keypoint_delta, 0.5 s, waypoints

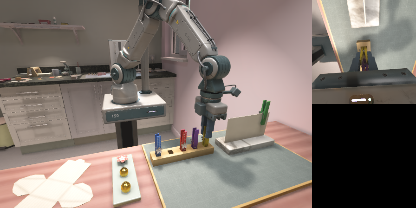R 175 273 464, 0 100 1, 28 1 -96, 17. Base. Camera 363, 0 33 94, 100 1 0

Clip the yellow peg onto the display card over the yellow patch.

R509387502502500496500500504 B500500500
